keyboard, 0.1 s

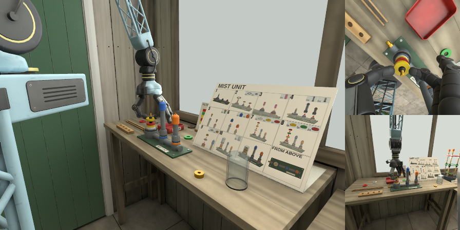R -106 209 846, 2 100 -1, 99 -2 -13, 32, tips 0 -30 158, 30 95 176, 0 25 160, -30 94 176. Camera 312, 0 23 97, 100 1 0

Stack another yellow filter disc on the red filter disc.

> f3 x15
